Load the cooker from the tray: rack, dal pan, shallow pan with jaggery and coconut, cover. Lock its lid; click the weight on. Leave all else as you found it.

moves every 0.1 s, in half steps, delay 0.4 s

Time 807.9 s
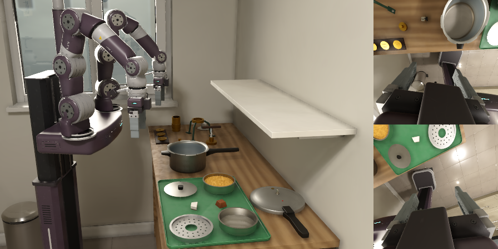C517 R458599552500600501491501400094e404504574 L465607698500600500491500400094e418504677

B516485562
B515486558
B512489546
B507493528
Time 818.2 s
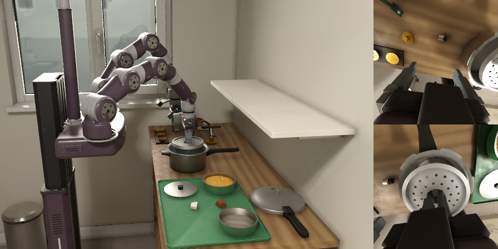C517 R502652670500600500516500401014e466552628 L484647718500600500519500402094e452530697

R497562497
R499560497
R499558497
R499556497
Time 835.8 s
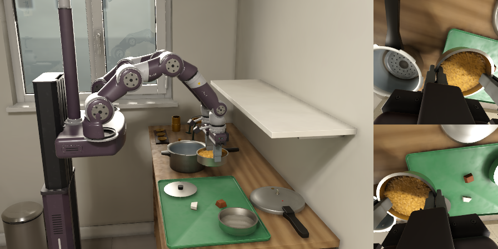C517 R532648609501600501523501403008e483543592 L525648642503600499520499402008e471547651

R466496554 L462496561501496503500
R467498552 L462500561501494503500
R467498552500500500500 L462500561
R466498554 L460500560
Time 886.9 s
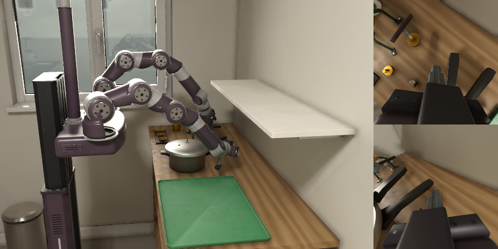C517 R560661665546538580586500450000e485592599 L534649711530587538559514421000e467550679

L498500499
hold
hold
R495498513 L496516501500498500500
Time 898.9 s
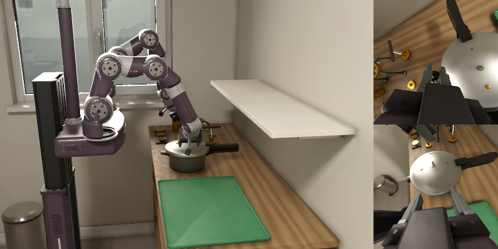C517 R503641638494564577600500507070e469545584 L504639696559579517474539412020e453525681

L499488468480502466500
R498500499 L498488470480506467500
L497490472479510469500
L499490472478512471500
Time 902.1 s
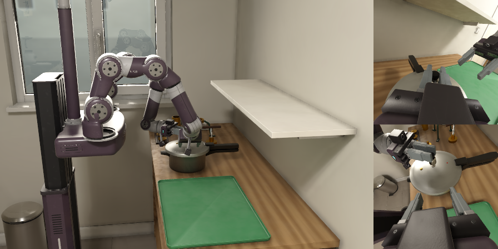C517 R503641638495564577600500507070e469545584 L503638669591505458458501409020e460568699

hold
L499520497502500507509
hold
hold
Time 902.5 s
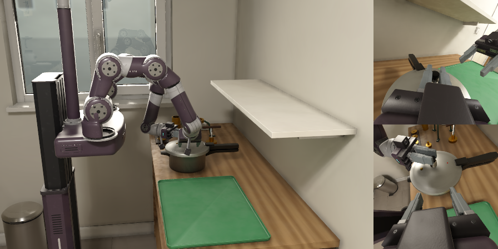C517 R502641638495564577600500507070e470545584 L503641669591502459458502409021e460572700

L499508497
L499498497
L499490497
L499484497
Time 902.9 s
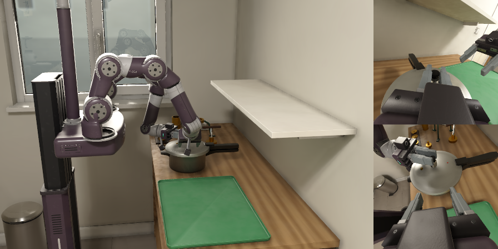C517 R502641638495564577600500507070e470546584 L503641669591503458458501409022e460572700

L499484497
hold
L496492499
hold
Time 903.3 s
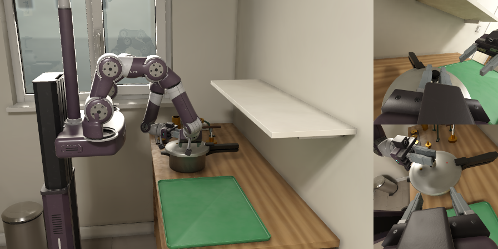C517 R503641638494564577600500507070e469545584 L503641669591507458458501409022e460569699

L496494499501500498524
hold
L497498497
hold
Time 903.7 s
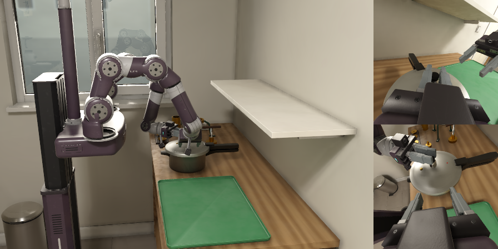C517 R503641638495564577600500507070e469545584 L503640669591506459458501409022e460568699

R499496497500500500508 L497500501500500500506
R500486487 L482494509
R500472475500500500510 L463484515500500500515
R497462465 L453466520
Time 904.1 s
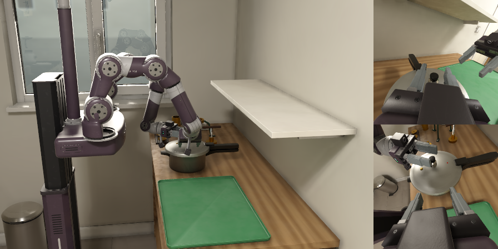C517 R502641638495564577600500507070e469545584 L503639669591505459458502409046e460568699

R498458463500500500506 L450450521500502500519
R499464468 L453432520
R500472475 L457424519500500500508
R499484485 L468436514
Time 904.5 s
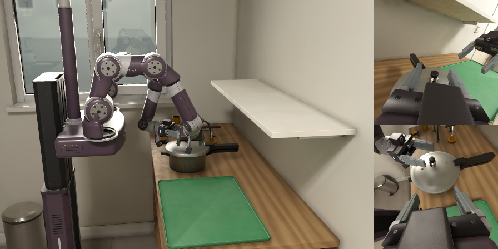C517 R503636634495564577600500507088e468541581 L497636672591506459459502409067e455565704

L477456507
L489476502499502497500
L496490501
hold
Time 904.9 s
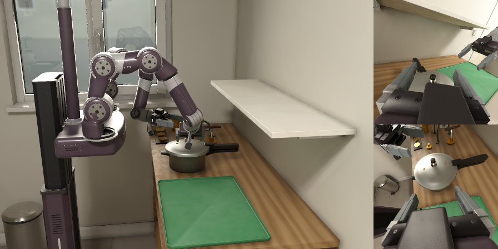C517 R503630629495564577600500507094e466537578 L488622676591506459459501409094e444551709

hold
hold
hold
hold
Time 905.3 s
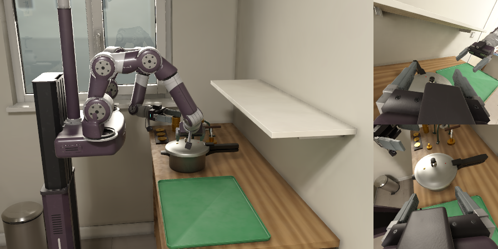C517 R503630629494564577600500507094e466537578 L487619676591505458458501409094e442549710

hold
hold
hold
hold
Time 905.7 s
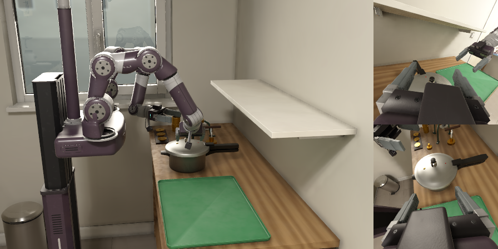C517 R503630629494564577600500507094e466537578 L487619676591505458458501409094e442549710

hold
hold
hold
hold
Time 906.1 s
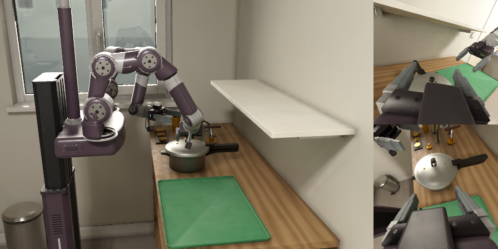C517 R503630629494564576600500507094e466537578 L487619676591505458458501409094e442549710

done
